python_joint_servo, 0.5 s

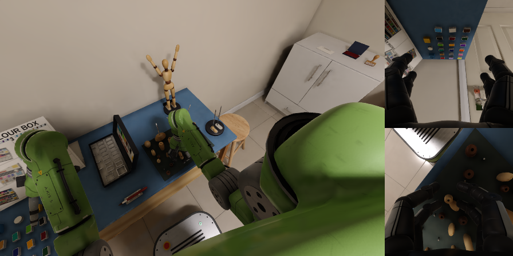R joints -3 -26 71 53 138 136 84, 421 -147 788, -16 14 -98, 66 75 0, 27, tips 19 -22 147, 18 21 147, -18 22 146, -18 -21 146. L joints 0 -31 88 62 27 -157 54, 426 343 975, -5 58 -81, -100 -9 0, 125, tips 18 70 147, 18 -70 146, -18 -70 147, -18 70 147. Torso joints 683. Base. Head -29 54. Camera 96 -35 1520, 51 -28 -81, -49 -87 0
right.servo_j([-0.044, -0.450, 1.245, 0.920, 2.401, 2.373, 1.472])
right.gripper.move(0.027)
right.move_thumb(0.019, -0.022, 0.147)
right.move_index(0.018, 0.021, 0.147)
right.move_middle(-0.018, 0.022, 0.146)
right.move_ring(-0.018, -0.021, 0.146)
left.servo_j([-0.003, -0.542, 1.531, 1.091, 0.479, -2.740, 0.937])
left.gripper.move(0.125)
left.move_thumb(0.018, 0.070, 0.147)
left.move_index(0.018, -0.070, 0.146)
left.move_middle(-0.018, -0.070, 0.147)
left.move_ring(-0.018, 0.070, 0.147)
torso.move(0.683)
base.move(0.000, 0.000, 0.000)
head.move(-0.508, 0.950)

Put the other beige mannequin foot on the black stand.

right.servo_j([-0.043, -0.423, 1.179, 0.923, 2.439, 2.313, 1.499])
right.gripper.move(0.021)
right.move_thumb(0.019, -0.018, 0.147)
right.move_index(0.018, 0.017, 0.147)
right.move_middle(-0.018, 0.019, 0.146)
right.move_ring(-0.018, -0.018, 0.146)
left.gripper.move(0.124)
